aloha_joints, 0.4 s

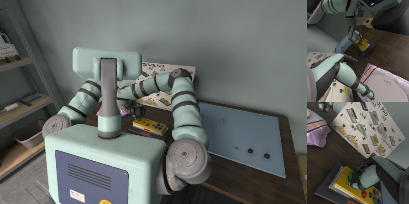R joints 136 19 -93 97 -135 110 -89, 488 105 828, 0 0 -100, 94 -34 0, 23, tips 13 19 104, 18 55 105, 3 55 105. L joints 141 19 132 77 23 137 -22, 583 307 879, 0 0 -100, 13 99 0, 81, tips 13 10 103, 18 -89 104, 3 -90 105. Torso joints 79. Base. Camera -127 -263 1342, 78 34 -52, 35 -93 -9
[2.456, 0.324, 2.307, 1.346, 0.407, 2.384, -0.384, 1.00, 0.013, 0.010, 0.103, 0.018, -0.089, 0.104, 0.003, -0.090, 0.105, 2.375, 0.328, -1.618, 1.700, -2.357, 1.918, -1.550, 0.29, 0.013, 0.019, 0.104, 0.018, 0.055, 0.105, 0.003, 0.055, 0.105, 0.079, 0.000, 0.000, 0.000]

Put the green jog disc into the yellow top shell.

[2.457, 0.324, 2.307, 1.346, 0.407, 2.384, -0.384, 1.00, 0.013, 0.010, 0.103, 0.018, -0.089, 0.104, 0.003, -0.090, 0.105, 2.349, 0.327, -1.615, 1.686, -2.347, 1.901, -1.556, 0.10, 0.015, 0.033, 0.101, 0.017, 0.047, 0.103, 0.004, 0.050, 0.104, 0.079, 0.000, 0.000, 0.000]
